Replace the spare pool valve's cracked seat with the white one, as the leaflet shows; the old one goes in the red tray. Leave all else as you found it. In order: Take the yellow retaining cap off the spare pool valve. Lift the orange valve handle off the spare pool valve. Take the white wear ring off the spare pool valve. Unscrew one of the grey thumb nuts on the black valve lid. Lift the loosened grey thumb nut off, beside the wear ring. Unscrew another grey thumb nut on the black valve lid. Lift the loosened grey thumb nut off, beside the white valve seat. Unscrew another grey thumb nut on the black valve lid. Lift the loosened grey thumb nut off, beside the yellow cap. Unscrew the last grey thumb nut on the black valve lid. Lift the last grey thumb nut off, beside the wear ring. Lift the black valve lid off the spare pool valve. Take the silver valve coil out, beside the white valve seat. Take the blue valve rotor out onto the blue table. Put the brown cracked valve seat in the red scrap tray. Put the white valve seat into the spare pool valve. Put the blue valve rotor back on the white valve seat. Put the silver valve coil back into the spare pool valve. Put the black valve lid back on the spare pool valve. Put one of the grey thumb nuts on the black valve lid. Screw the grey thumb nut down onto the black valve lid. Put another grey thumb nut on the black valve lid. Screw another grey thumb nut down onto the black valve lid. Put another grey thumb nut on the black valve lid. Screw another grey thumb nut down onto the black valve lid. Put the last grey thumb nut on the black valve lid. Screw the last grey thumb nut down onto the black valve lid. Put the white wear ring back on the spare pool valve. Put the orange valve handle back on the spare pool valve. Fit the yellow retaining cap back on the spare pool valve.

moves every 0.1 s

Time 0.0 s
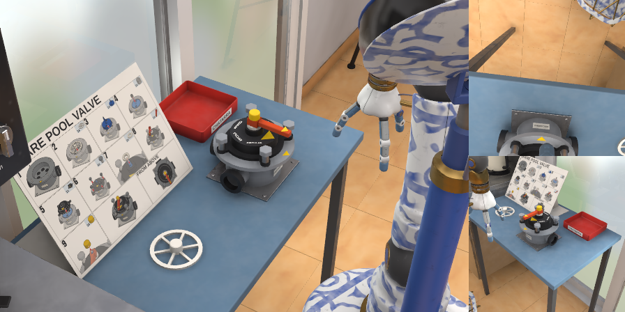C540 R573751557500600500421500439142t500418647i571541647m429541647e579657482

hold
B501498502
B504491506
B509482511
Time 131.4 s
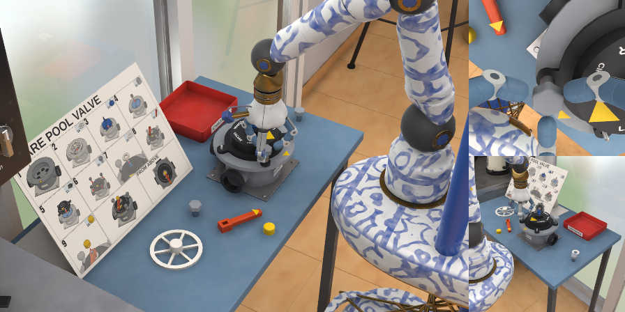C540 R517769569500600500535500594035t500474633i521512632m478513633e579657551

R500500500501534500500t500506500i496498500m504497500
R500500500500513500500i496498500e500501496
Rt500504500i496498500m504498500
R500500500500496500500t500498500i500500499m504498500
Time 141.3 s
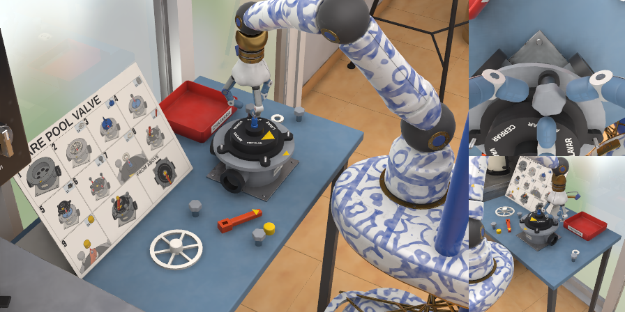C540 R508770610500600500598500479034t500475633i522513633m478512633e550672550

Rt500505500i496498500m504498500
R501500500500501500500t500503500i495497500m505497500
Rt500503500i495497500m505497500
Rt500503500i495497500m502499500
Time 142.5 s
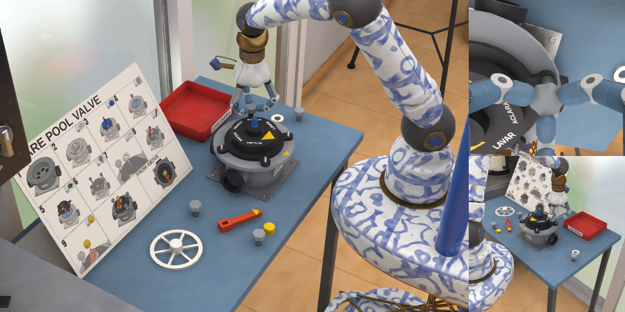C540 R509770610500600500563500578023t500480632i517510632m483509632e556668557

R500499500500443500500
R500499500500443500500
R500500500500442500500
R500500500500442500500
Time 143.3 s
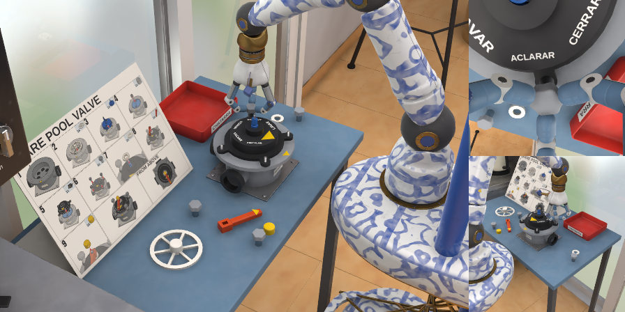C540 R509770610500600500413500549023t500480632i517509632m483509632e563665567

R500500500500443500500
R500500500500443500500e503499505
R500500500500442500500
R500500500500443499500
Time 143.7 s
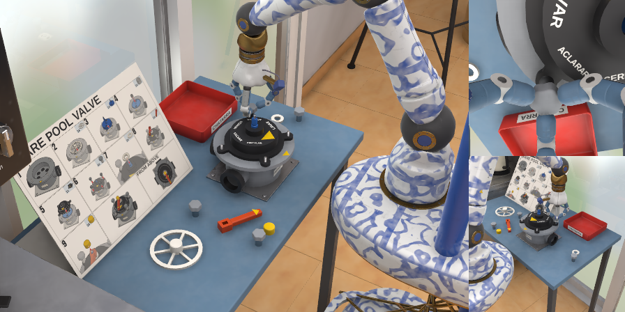C540 R508770610500600500407500464023t500480632i517509632m483509632e565664570

R501500501500443499500
R501500501500443500500
R501500501500442500500
R500500501500443500500
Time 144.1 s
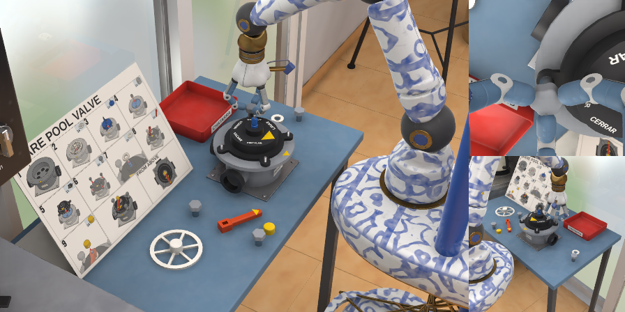C540 R508770610500600500466500406023t500480632i517510632m483509632e567664573

R500500501499443500500
R501500501500442500500
R500500501500442500500
R500500501500447499500
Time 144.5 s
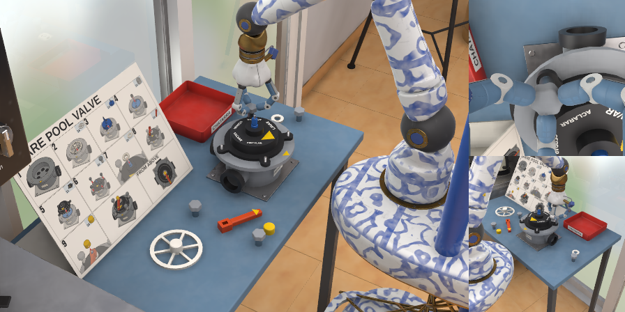C540 R509770610500600500550500413023t500480632i517510632m483509632e569664577

R500500501500467500500
hold
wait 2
Rt500503499i495497497m506497497
R500500501500502500500t500499500i499500500m501500500
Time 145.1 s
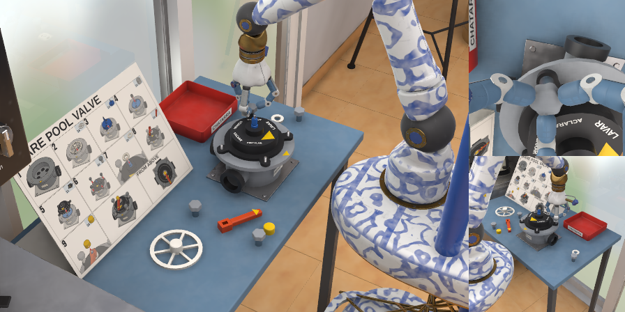C540 R509770610500600500566500425023t500480632i517510632m483509632e570664578

Ri501500500m499500500
R500501500500506500500t500498500i501501500m499501500
R500501500500525500500t500498500i502501500m499501500
R500500500500546500500t500497500i502501500m498501500
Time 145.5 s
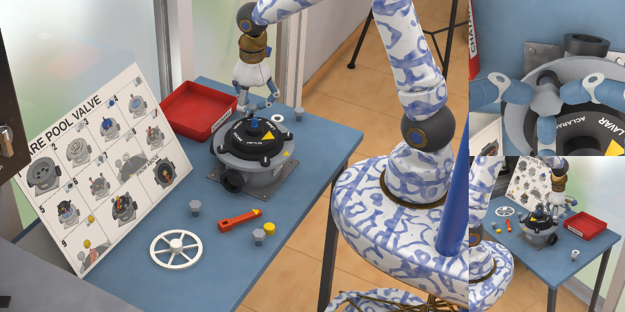C540 R509770610500600500552500415027t500478632i519511633m481511633e570664577

R500500500500556500500i503502500m497501500
R500500500500557500500t500498500e493500490
R500500500500557500500
R500499500500558500500m499501500
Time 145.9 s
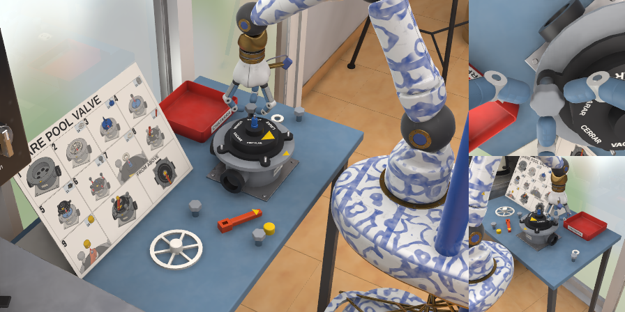C540 R509770610500600500470500405033t500476632i521512633m479512633e567664574

R500499500500557500500t500499501
R500500500500557500500
R500500500500557500500
R500500500500558500500
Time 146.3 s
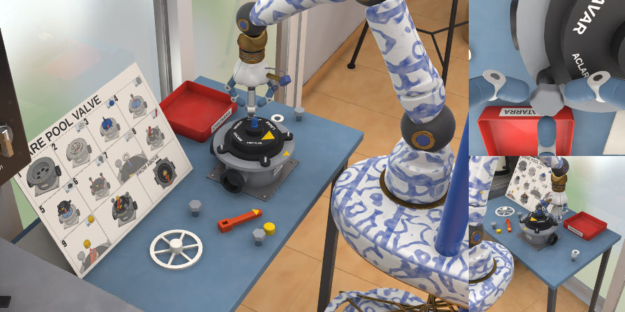C540 R509770610500600500408500461035t500474633i522513633m478513633e565664571

R500500500500558500500
R500500500500557500500
R500499500500556500500e493501489
R500499500500557500500
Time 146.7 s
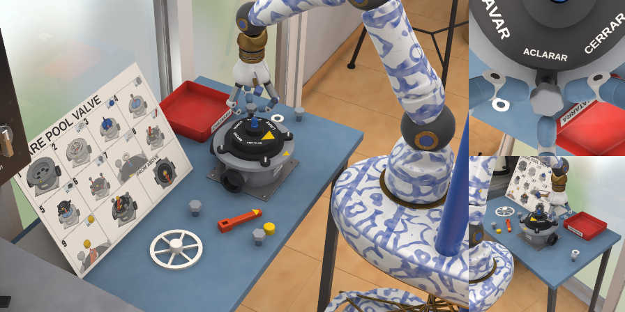C540 R509770610500600500411500545035t500474633i522513633m478513633e563665567

R500500500501557500500
R500500500501557500500
R500500500500557501500
R500500500500557501500
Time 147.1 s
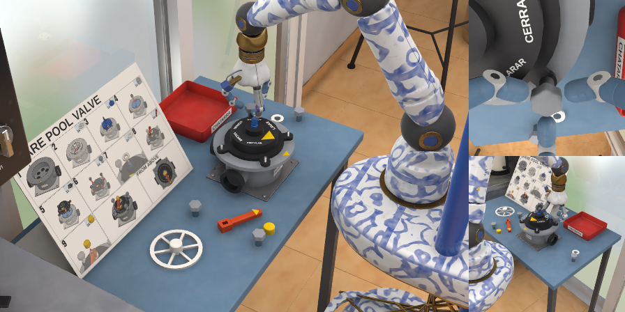C540 R508770610500600500476500597035t500474633i522513633m478513633e560665563

R500500500500557500500
R500499500500557500500
R500499500500556500500e490505486
R500500500500557500500
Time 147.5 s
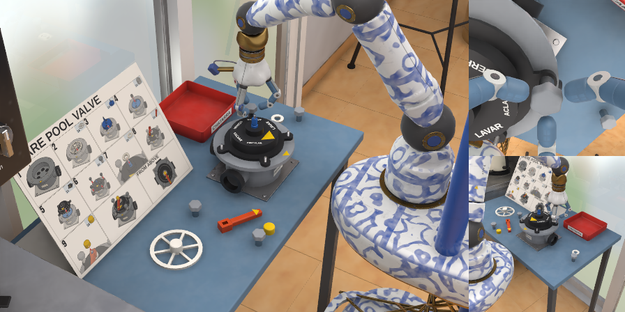C540 R509770610500600500559500581035t500474633i522513633m478513633e557667558

R500500499500557500500
R500500500500557500500
R500500500500557500500
R500500500500553500500t500503500i498498500m503498500
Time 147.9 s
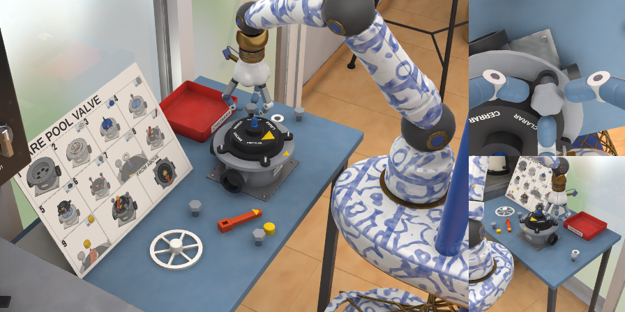C540 R509770610500600500600500508035t500474633i522513633m478513633e552670552

R500500500501533500500t500506500i496497500m505497500
R500499500501512500500i496497500
R500500500500502500500t500504500i495498500m505497500
R500500500500496500500t500499499i499500499m501499499
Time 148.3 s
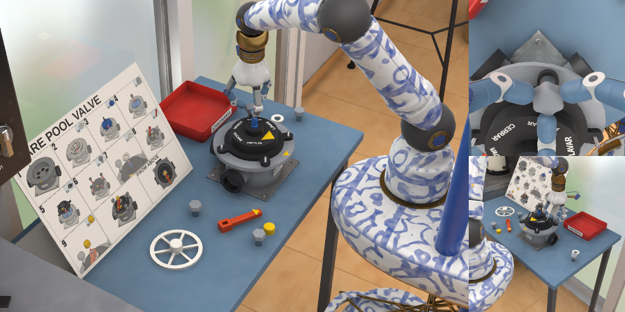C540 R509770610500600500597500477026t500480633i519510633m482510633e550671550

R500500500500476500500t500501498i495498497m505497497
R500500500500454500500t500504497i491495494m509496494
R500500501500444500500
R500500500500443499500t500505497i491493494m510497494
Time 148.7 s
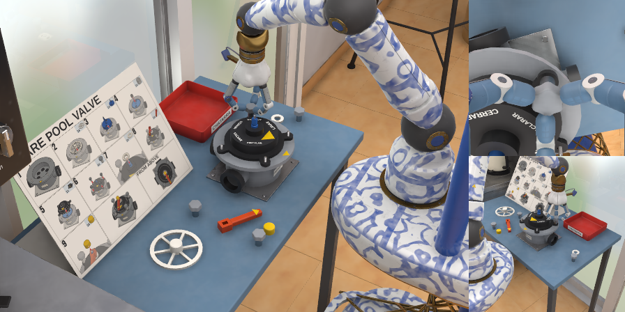C540 R509770610500600500594500534024t500480631i518511632m482509632e554669554

R500499500500442499500t500505497i491493494m511496494e509495511
R500499501500442500500i490493493
R500499501500442500500
R500499500500442500500
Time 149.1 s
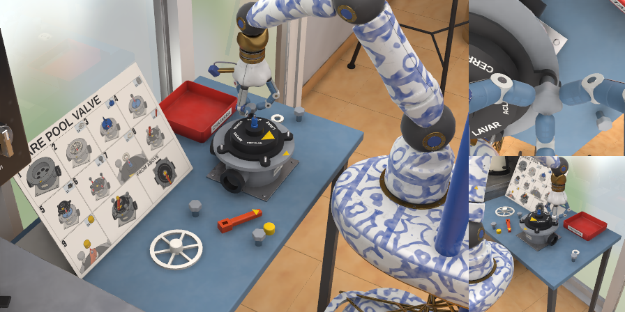C540 R509770610500600501535499594024t500480631i517510632m483508632e558666559

R499500500499442500500m511497493
R499500500499443499500
R500499500500442500500
R500499500500442500500
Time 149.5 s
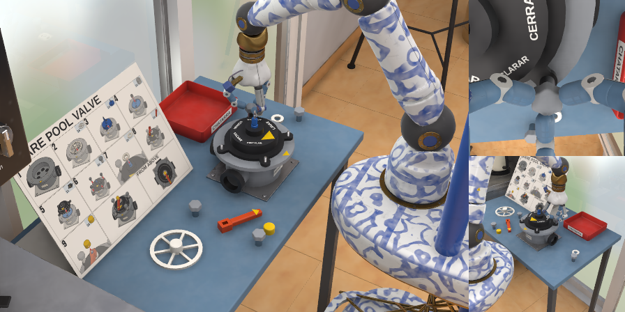C540 R509770610500600500451500587024t500480631i517510632m483508632e562665565

R500500500500442500500
R500500500500443500500i491493494
R500500500500443499500
R500500500500443499500e503500505
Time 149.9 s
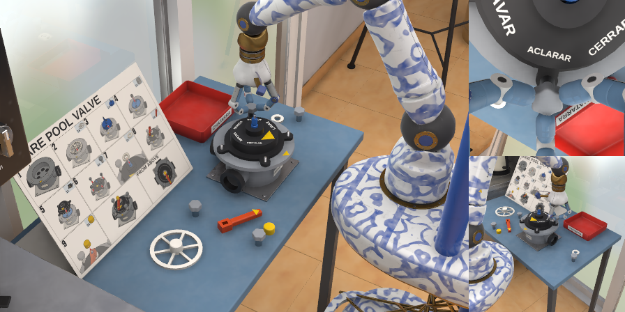C540 R509770610500600500402500518024t500480631i518510632m483508632e564664569

R500499499500443500500
R500499499500442500500
R500500500500442500500
R501500500500442500500
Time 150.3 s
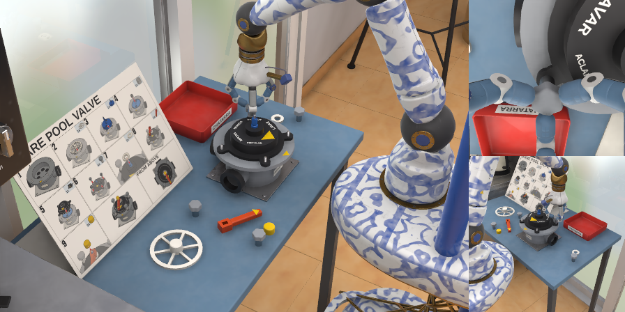C540 R508770610500600500423500437024t500480631i518510632m483509632e566664572

R501500500500443499500
R501500500500443499500
R501500500499443500500
R501500500499443500500
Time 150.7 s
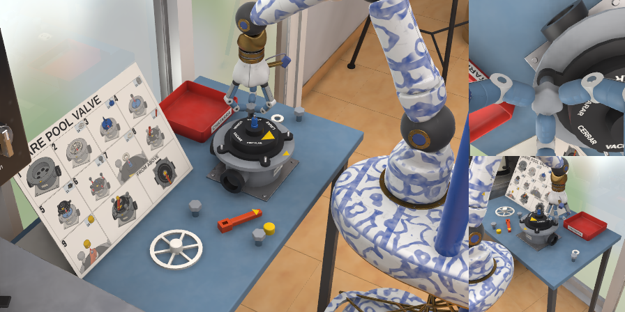C540 R508770610500600500498500400024t500480631i518510632m483509632e568664575

R501500500500442500500
R501500500500447500500i490492493m511498494
R501500501500467500500
R501500501500488500500
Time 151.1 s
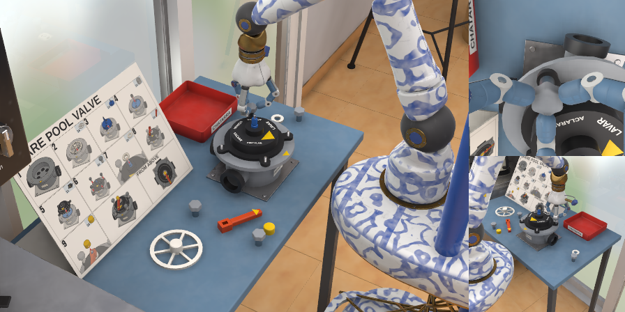C540 R508770610500600500564500424024t500480631i518509632m483509632e570664578

hold
hold
R501500501500502500500t500504498i492495495m508497495
Rt500501500i497498499m503499499
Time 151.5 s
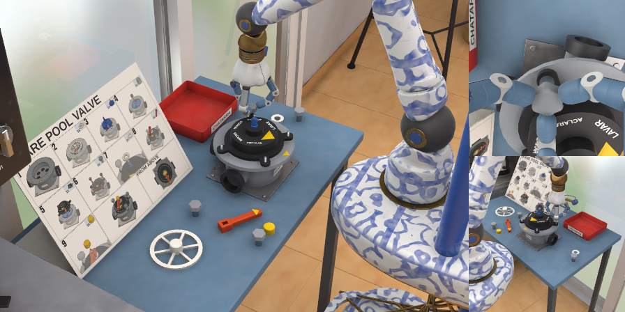C540 R508770610500600500566500425024t500480631i518509632m483509632e570664578

R501500501500502500500t500499500i501500500m499500500
R501500501500506500500t500499500i501501500m499501500
R500501500500526500500t500498500i502501500m499501500
R500500500500547500500t500497500i502501500m499501500e493500491
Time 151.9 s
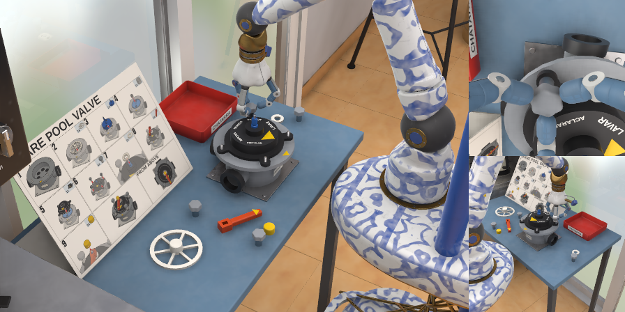C540 R509770610500600500552500415027t500478631i520510632m481511632e570664577

R500500500500557500500i502501500m498501500
R500499500500559500500i502501500m498501499
R500500500500559500500m498501499
R500500500500558501500t500499501i501501500m498501500
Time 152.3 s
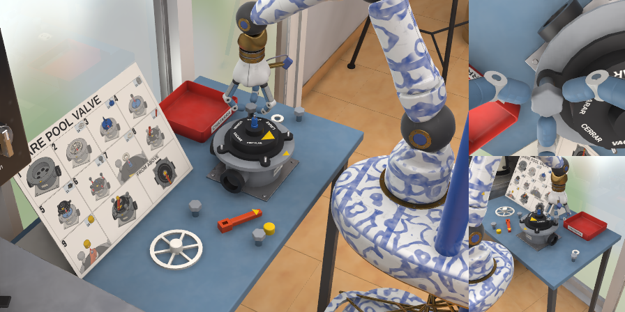C540 R509770610500600500468500405032t500476631i522511632m479512632e567664574

R500500500500559500500i500501500
R500499500500558500500i500501500
R500500500500558500500i500501500
R500500500500558500500
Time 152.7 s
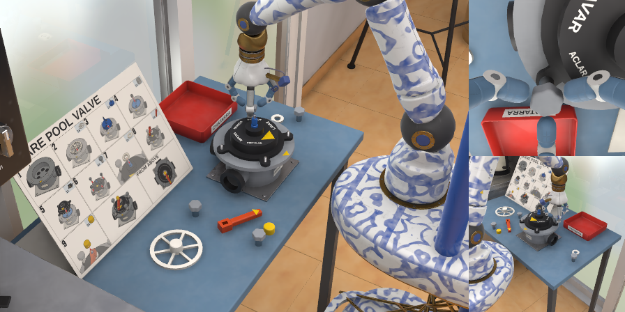C540 R509770610500600500406500465034t500475632i522512632m478512632e566664571

R500500500500558500500
R500499500500558500500e493501489
R500499500500558500500
R500500500501558500500
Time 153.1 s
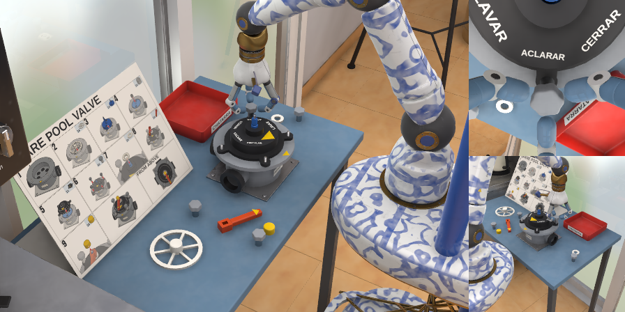C540 R509770610500600500413500550034t500475632i522512632m478512632e563665566

R500500501501559500500
R500500500500559500500
R500500500500558500500
R500500500500558500500
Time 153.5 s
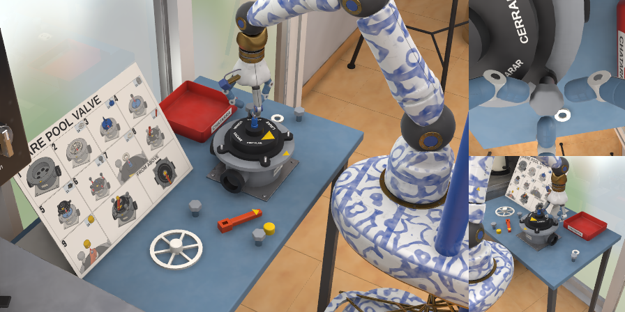C540 R509770610500600500484500599034t500475632i522512632m478512632e560666563

R500500499500559501500
R500499500501559501500e491504486
R500499500500558500500
R499500499500559500500
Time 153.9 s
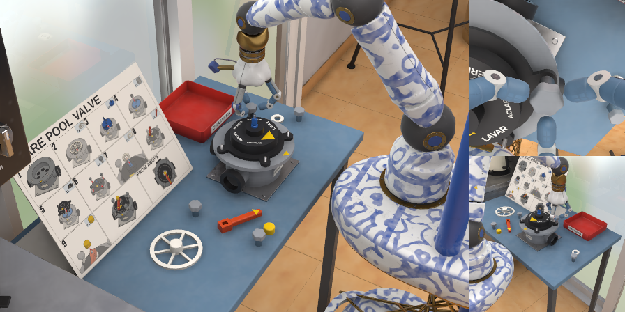C540 R509770610500600500567500574034t500475632i522512632m478512632e556667557

R500500500500558500500
R500500500500554500500t500503500i498499500m502499500
R500500500500534500500t500505500i496498500m504498500
R500500500500512500500i496498500
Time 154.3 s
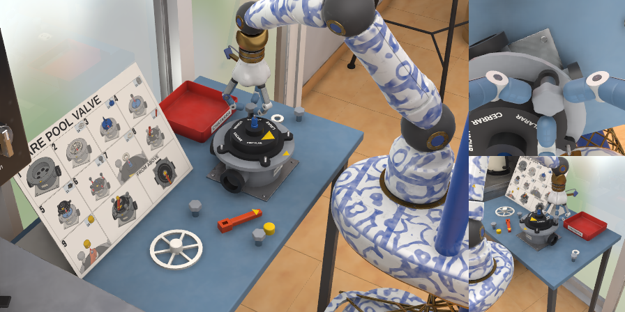C540 R508770610500600500599500511030t500478632i520512632m480512632e553670553

Rt500504500i496498500m504498500
R500500500500496500500t500503500i496498500m504498500
R500500500500475500500t500499499i498499499m501499499
R501500500500453500500t500502498i494496496m505497497
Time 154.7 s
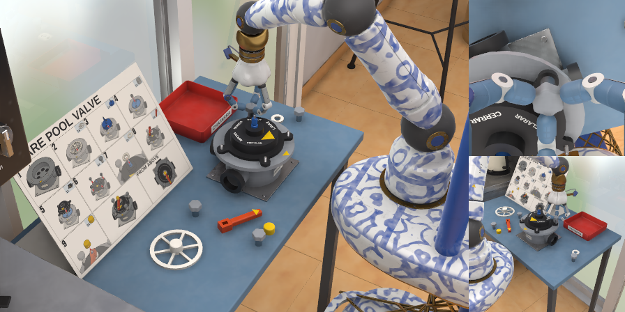C540 R509770610500600500597500524025t500480633i518511633m482510633e553669554

R501500500500443500500t500505496i490494493m509495494
R500500500500441500500t500507496i490494493m510496494
R500499500500441500500
R500499500500442500500
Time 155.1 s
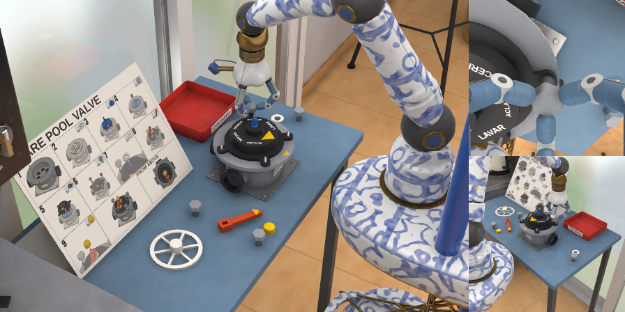C540 R509770610500600500544500590023t500480631i517510632m483509631e558666560

R500499500500441500500i491494494e507497508
R500499500500441500500
R500499500500442500500
R500499500500441500500
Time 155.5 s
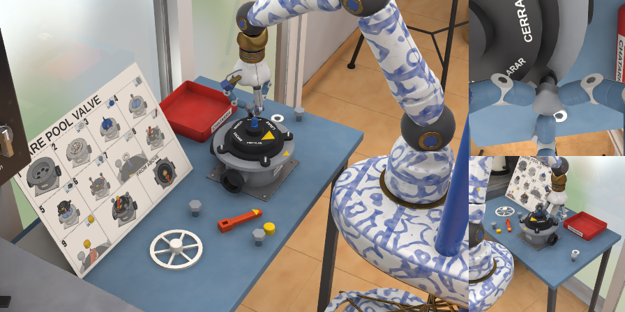C540 R509770610500600500458500591023t500480631i517510632m483509631e561665564

R500499500500441500500
R500500500500442500500
R500500500500442500500
R500500500500441499500
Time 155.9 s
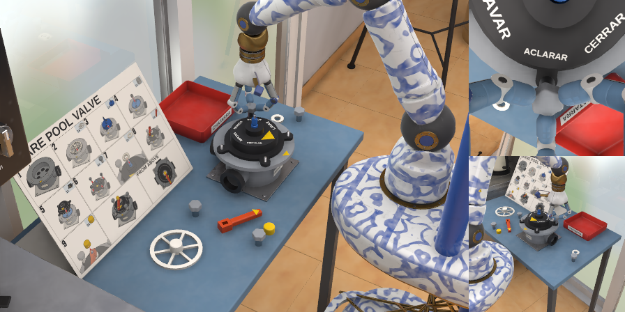C540 R509770610500600500403499524023t500480631i517510632m483509631e564664568

R500500500500441499500
R500500500499441500500
R500500500499442500500
R500500500500442500500
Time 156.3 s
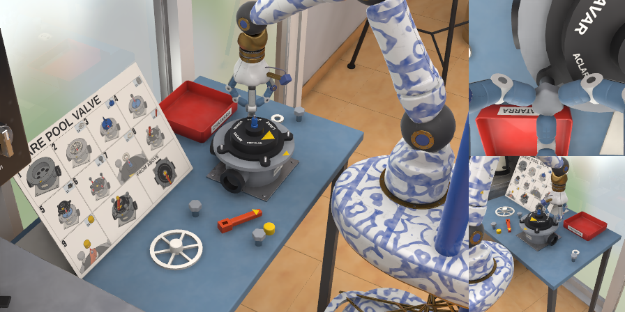C540 R509770610500600500420500440023t500480631i517510632m483509631e567664572

R500500500500441500500e503500504
R500500500500440500500
R500500500500442499500
R500500500500442500500
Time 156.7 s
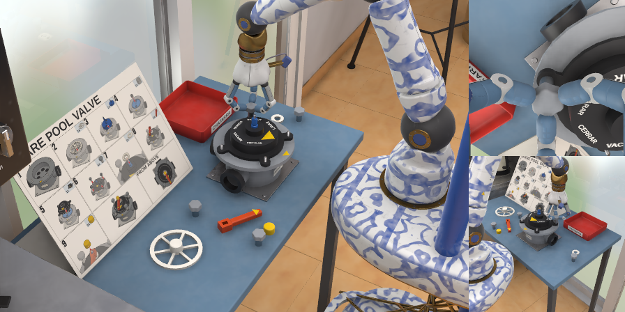C540 R508769610500600500497500400023t500480631i517510632m483509631e568664575

R500500500500441500500
R501500500500445500500
R501500500500466500500
hold
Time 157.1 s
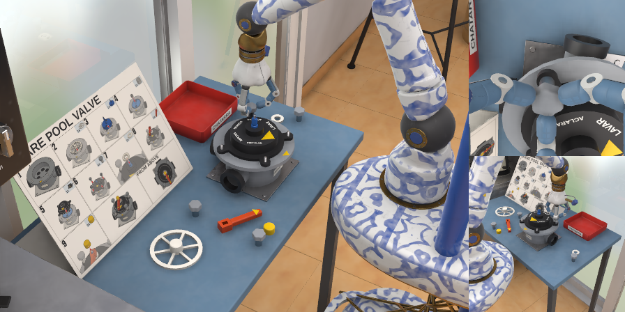C540 R508769610500600500565500424023t500480631i517510632m483509631e570664577

hold
hold
R500500500t500503498i495497497m505498497
R500500500500501500500t500501500i499500500m501500500
R500500500500502500500t500499500i501500500m499500500
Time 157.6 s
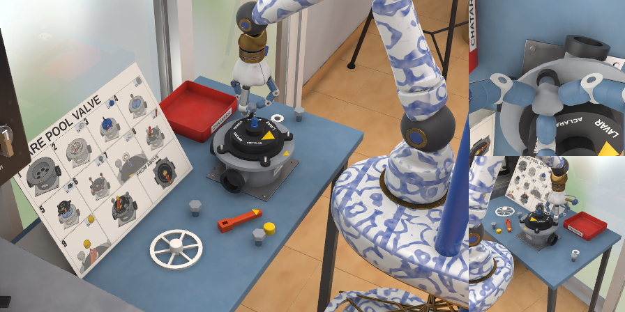C540 R508769610500600500565500424024t500480632i518510632m483510631e570664577

R500500500500506500500t500498500i501501500m499501500
R500500500500525500500t500498500i502501500m498501500
R500500500500546500500t500497500i502502500m498501500
R500500500500557500500m497501500
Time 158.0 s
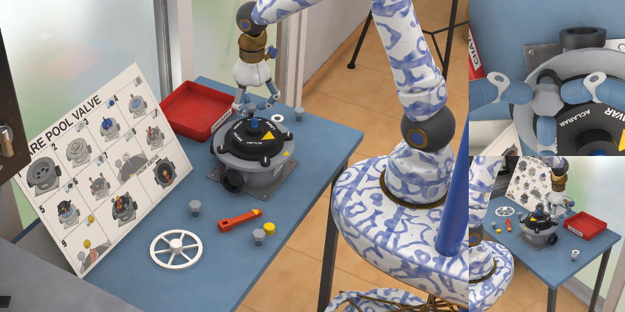C540 R509769610500600500533500406029t500477632i520511632m480511632e569664576

R500500500500559500500i502501500m498501500
R500500500500559500500t500499500
R500500500500558500500t500499501m499501501
R500499500500558500500i501501500
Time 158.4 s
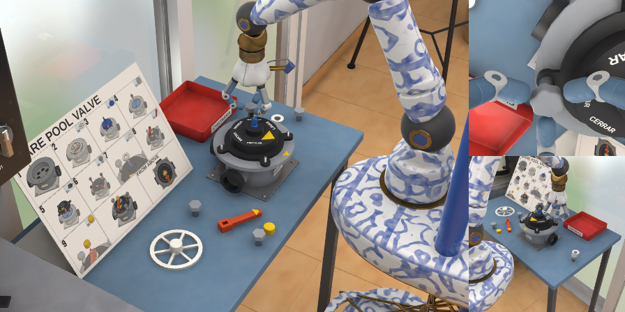C540 R509770610500600500448500415033t500475632i522512632m479512632e567664573

R500499500500559500500e493500489
R500500500500559500500
R500500499501558500500
R500500500501559500500
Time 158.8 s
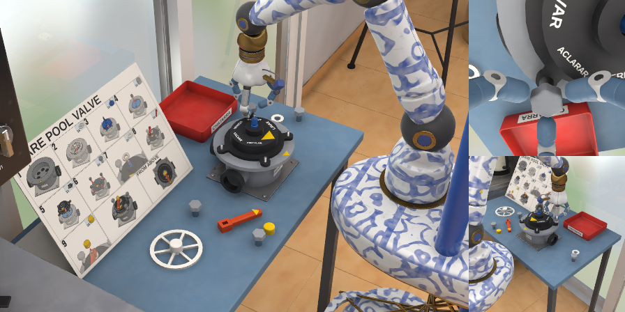C540 R509770610500600500401500486034t500475633i522513632m478512633e565664569

R500499500500559500500
R500500500500559500500
R500500500500558501500
R500500500500558501500
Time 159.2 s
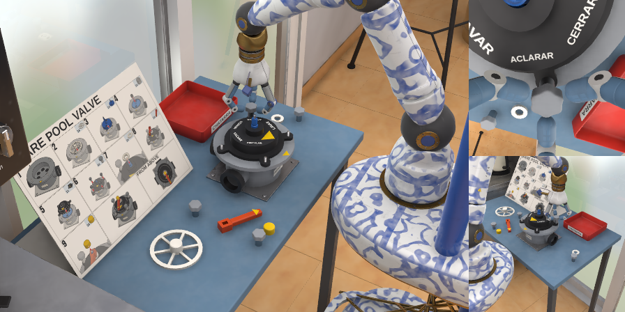C540 R509770610500600500427500568035t500475633i522513632m478512633e563665566

R500500501500558500500
R500499500500558500500
R500499500500559500500e491504487
R500500500500558500500
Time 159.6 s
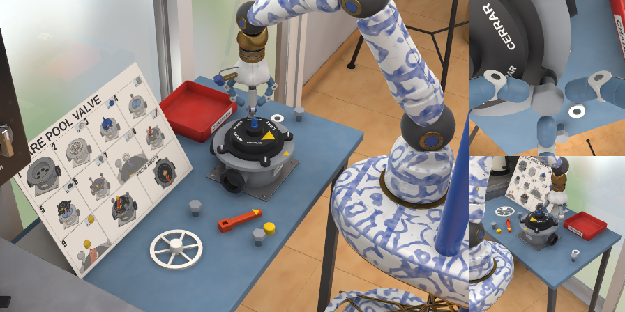C540 R509769610500600500506500600035t500475633i522513632m478512633e559666561

R499500500500559500500
R500500500501558500500
R501500500501558500500
R500500499500558500500
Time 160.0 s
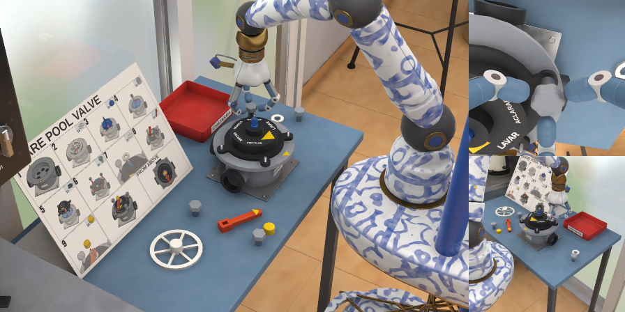C540 R509770610500600500581500559035t500475633i522513632m478512633e556668556

R500500500500555500500t500503500i498499500m503499500
R500499500500535500500t500505500i496498500m504498500
R500499499500513500500t500505500i496498500m504498500
Rt500504500i496498500m504497500
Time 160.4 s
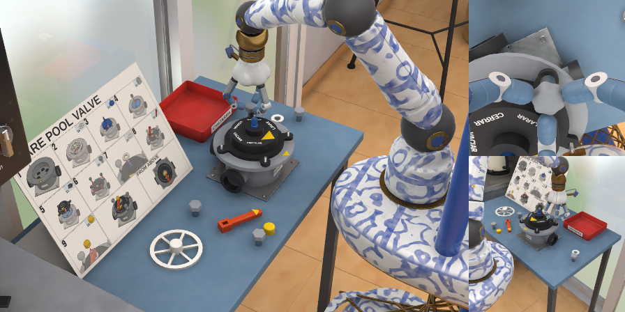C540 R509769610500600500600500509027t500479633i519511632m481511633e553670553

R500500500500496500500t500501500i496497500m504497500
R500500500500475500500t500499499i499499499m501500499
R500501500500453500500t500502498i495497497m505498497
R500501500500443500500t500506496i492495494m509496494
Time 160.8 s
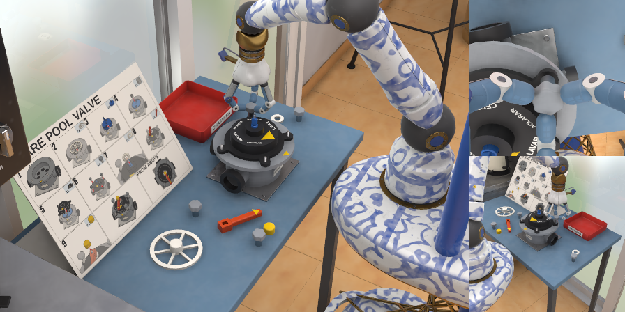C540 R509769610500600500590500543025t500480632i518511632m483509632e555668555

R500500501500441500500t500507496i490493493m511495493e509495511
R500500500500441500500
R499500500500441500500
R499500500500442500500
